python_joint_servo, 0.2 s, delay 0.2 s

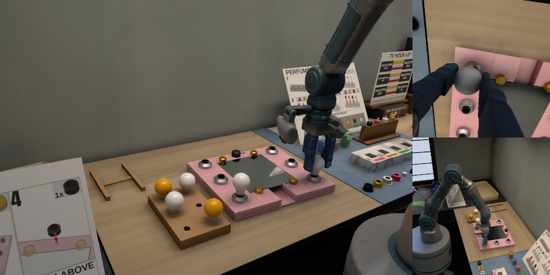R joints 9 24 127 0 29 -4, 441 -63 77, -1 0 -100, 8 100 0, 42. Torso joints 114. Base. Camera -196 572 514, 83 -40 -39, -42 -91 4
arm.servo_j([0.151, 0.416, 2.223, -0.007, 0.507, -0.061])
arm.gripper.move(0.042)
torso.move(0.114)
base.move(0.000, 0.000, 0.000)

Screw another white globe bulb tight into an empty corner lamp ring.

arm.servo_j([0.173, 0.440, 2.173, 0.005, 0.527, 0.895])
arm.gripper.move(0.034)
